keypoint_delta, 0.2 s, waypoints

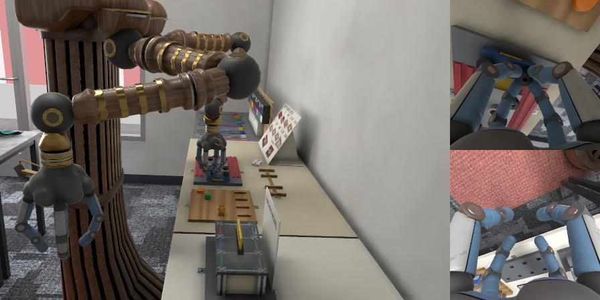R -326 446 728, 0 100 0, 93 0 37, 60, tips 0 -40 179, 40 0 179, 0 40 179, -40 0 179. L -34 584 1605, 0 100 0, -38 0 -92, 22, tips 0 20 179, 20 0 179, 0 -21 179, -21 1 178. Base. Camera 644, 2 29 96, 100 -5 0

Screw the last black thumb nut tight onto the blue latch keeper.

R500500500504500502496500498t500500500i500500501m500500501r500500501 L501500501495501520504501479t500485492i479499488m501521488r519499489 B500500500
